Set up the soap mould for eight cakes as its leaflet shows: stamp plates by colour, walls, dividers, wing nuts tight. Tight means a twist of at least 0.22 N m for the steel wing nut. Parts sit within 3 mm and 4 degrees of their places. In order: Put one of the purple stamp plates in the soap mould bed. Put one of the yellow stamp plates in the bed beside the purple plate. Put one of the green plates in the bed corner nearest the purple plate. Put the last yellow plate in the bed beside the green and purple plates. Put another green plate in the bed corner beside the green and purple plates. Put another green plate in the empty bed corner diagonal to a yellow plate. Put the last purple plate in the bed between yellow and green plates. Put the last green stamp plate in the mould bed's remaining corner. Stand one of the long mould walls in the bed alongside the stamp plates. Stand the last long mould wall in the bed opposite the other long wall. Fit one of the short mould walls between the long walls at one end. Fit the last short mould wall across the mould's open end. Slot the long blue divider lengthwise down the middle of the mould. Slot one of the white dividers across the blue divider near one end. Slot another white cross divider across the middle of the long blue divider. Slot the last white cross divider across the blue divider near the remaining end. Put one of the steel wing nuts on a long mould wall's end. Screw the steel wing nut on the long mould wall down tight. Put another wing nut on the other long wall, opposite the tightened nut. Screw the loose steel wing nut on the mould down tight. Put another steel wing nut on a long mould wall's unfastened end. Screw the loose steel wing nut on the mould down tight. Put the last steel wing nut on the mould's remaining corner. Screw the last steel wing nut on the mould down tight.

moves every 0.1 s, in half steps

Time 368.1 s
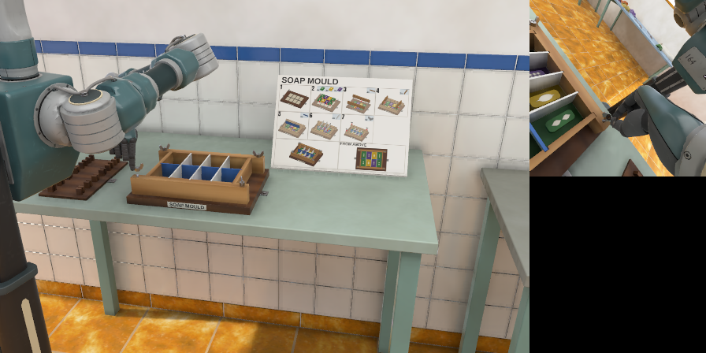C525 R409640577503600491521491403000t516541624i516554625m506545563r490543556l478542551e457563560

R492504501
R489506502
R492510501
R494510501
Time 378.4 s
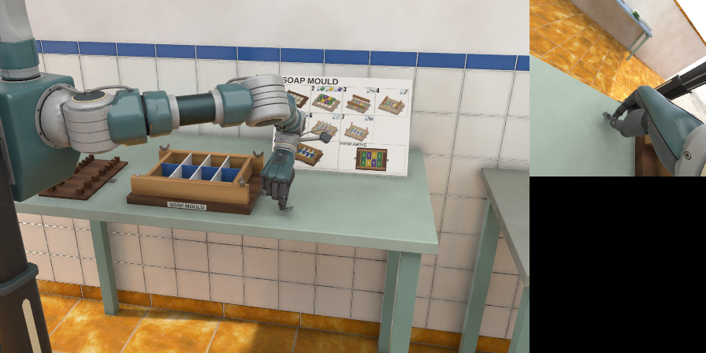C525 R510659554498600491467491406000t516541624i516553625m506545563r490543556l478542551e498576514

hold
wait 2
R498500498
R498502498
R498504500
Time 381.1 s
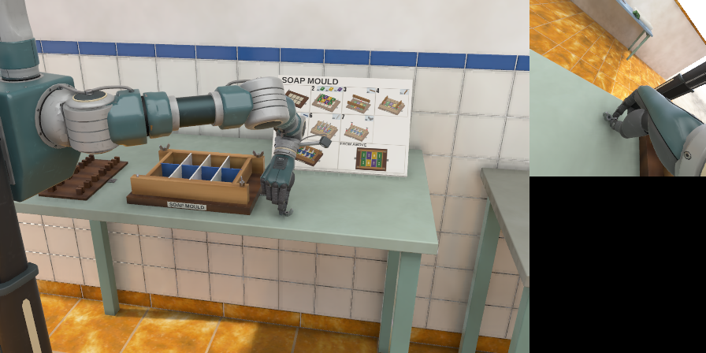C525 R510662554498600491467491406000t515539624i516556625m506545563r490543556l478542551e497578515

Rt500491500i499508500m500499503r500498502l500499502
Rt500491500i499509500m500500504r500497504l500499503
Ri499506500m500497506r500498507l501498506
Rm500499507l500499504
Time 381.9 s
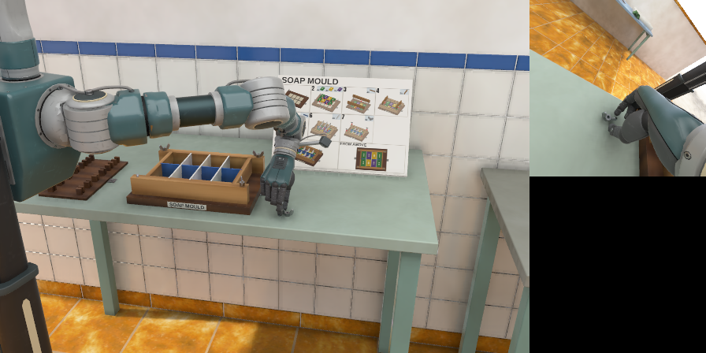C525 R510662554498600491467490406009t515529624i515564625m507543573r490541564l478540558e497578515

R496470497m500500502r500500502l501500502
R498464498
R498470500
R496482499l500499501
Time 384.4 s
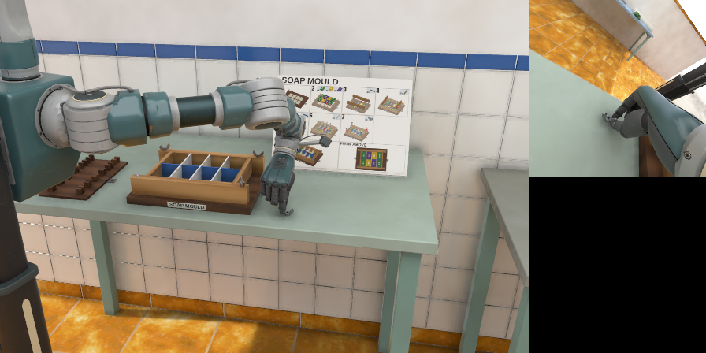C525 R510662553497600491467491406000t515540624i516552625m507543572r490540563l479539557e498578514

R496484499t503525489i505475488m500500497r500500497l501501497
R496466499m500500497
R490438500500498500500m500500497r500500497l500500498
R479414503500496500500m500500497r500500497l500500498
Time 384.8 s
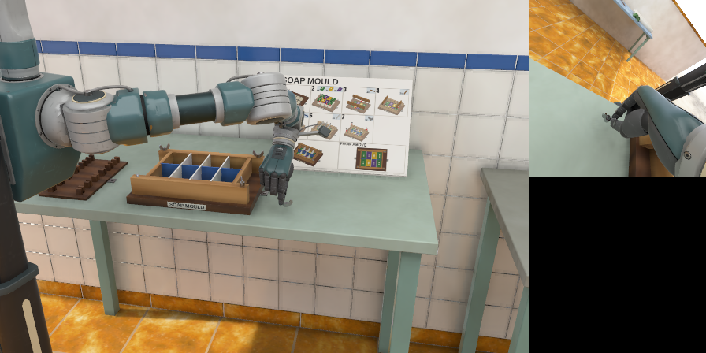C525 R509653554498600491468491406000t515540624i516552626m507543568r490540560l479540554e498575512

R456400507500490500500
R429400512500484500500m500500497r500501497l500501498e497450493
R401422520500478500500e490452509
R382448525498474500500
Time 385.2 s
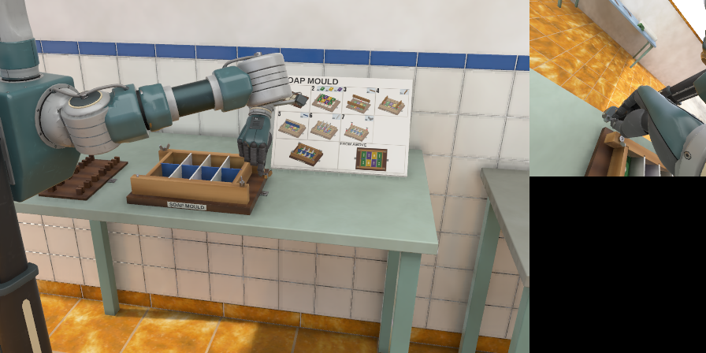C525 R493635557499600492481492402000t515540624i516552626m507543565r490541557l479541552e498564510

R372474527498472500500t505525489m500501498r499501499l500501499
R367490528500470502500
R365498528500470502500e466484571
R365500528500470502500m500501499r500502499e451470583
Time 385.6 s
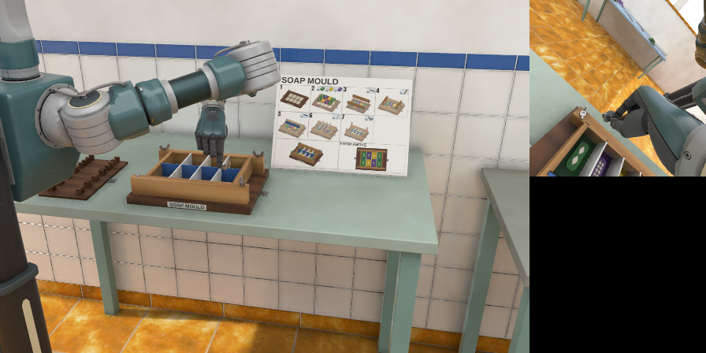C525 R466632563501600491503491400000t515540624i516552626m507545563r490542556l478541551e493560522

R365500528500470500500e442474588
R365500528500470500500e436488589
R365500528500470502500e430498588
R366500526500470502500e423500584
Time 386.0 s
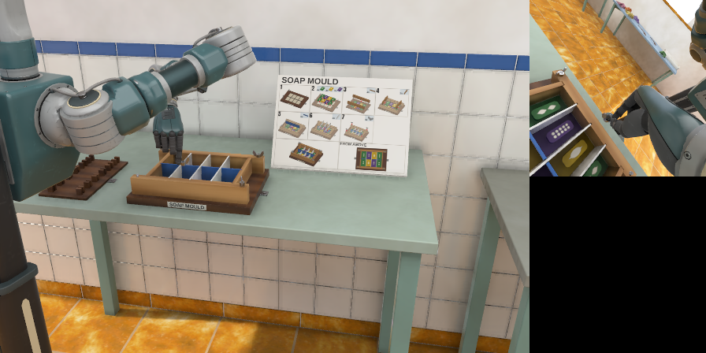C525 R439632569503600491525491404000t515540624i516552626m507545562r490543556l478542551e479556541

R366500526500470502500
R368502524500470502500
R384514523500474502500
R410526517502480500500
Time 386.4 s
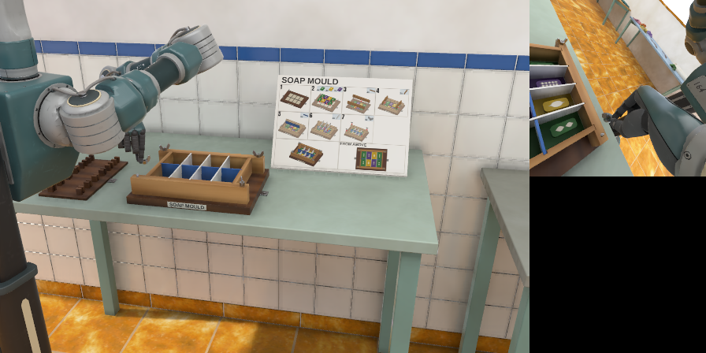C525 R413634575505600492544490411000t515540624i516552626m507545562r490543556l478542551e460558557

R448532509502488500500
R479530503
R498520500
hold
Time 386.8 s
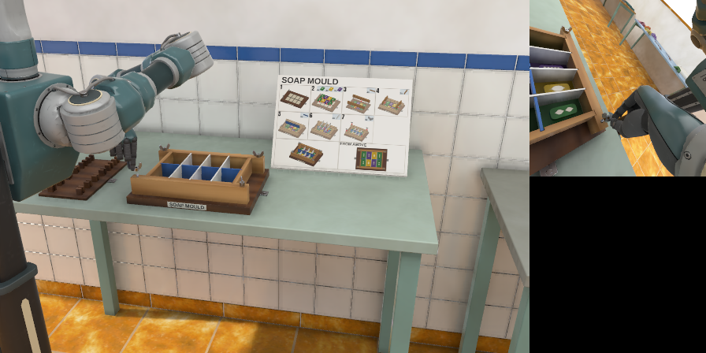C525 R409640576505600492547491412000t515540624i516552626m507545562r490543556l478542551e454562561

hold
hold
hold
R498504500
R500508500
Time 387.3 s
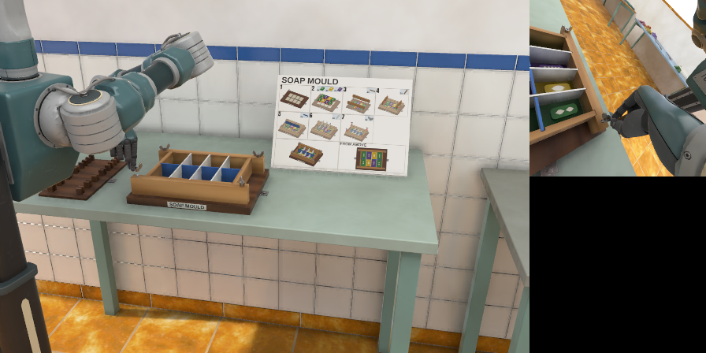C525 R409640576505600493547491412000t515540624i516552626m507545562r490543556l478542551e454563561

R500510498
R500510498
R498510498
R498510500
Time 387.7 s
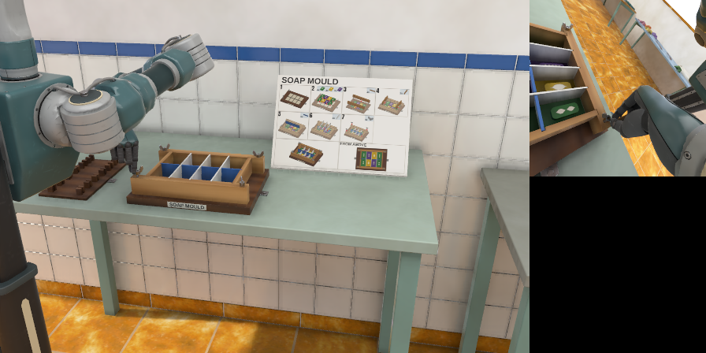C525 R410642576505600492547491412000t515540624i516552626m507545562r490543556l478542551e454564562

R498510500
R498508500
R498506500
R498500500
hold
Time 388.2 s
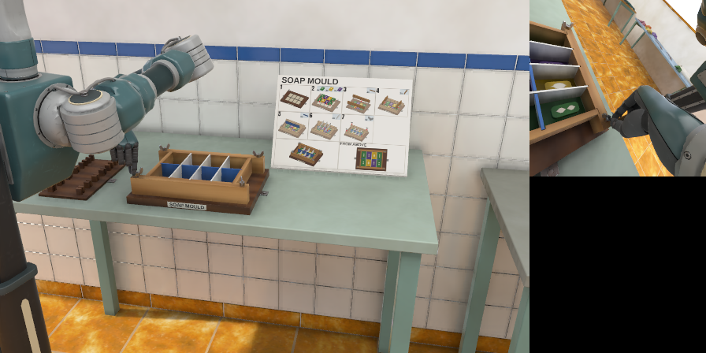C525 R409643576505600492547491412000t515540624i516552626m507545562r490543556l478542551e454565562

hold
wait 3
R498500500500516500500
R498502502500530500500
R497504504500538500500t506524489
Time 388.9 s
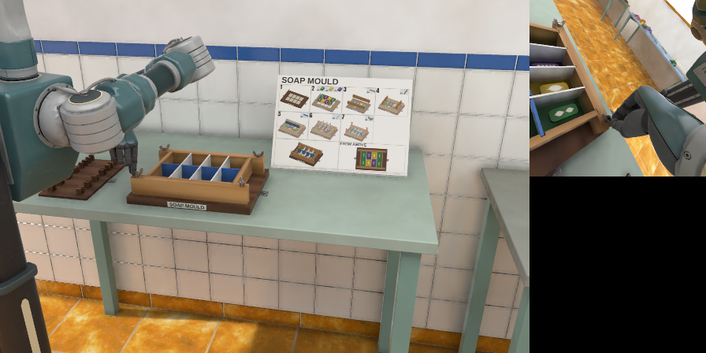C525 R409643576504600492537491408000t514540624i517552626m507545562r490543556l478542551e455565561

R497502504500536500500
R497498504500524500500
R498494502
R498494500
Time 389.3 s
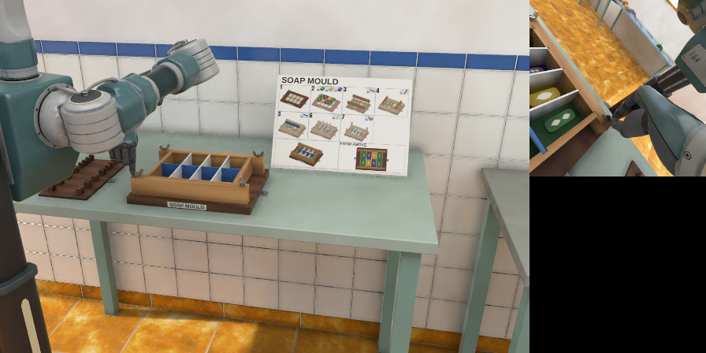C525 R409643577503600491521491403000t515540624i516553626m507545562r490543556l478542551e457566560

hold
hold
R498500498
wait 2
R498498500
Rt504515494i503485493
R498496500t501503499i501497499
R498494500502500500500t500499500i499501500
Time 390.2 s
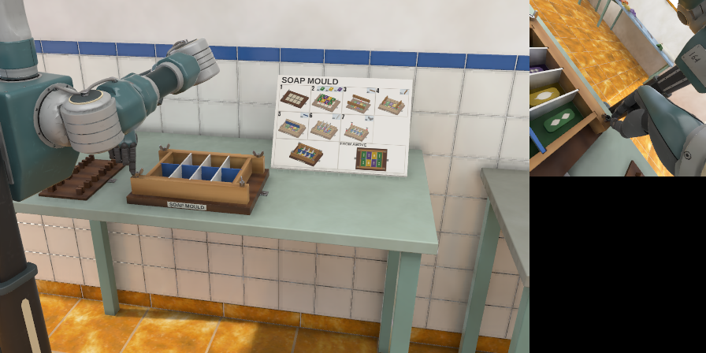C525 R409643577503600491521491403000t515539624i518554626m507545562r490543556l478542551e457566560

Rt500498500i499501500
R498498502502500500500t500498500i499501500
R498500502504500501500t500498500i500501500
R495500503t500493500i499507499m500499503r500498502l500499501
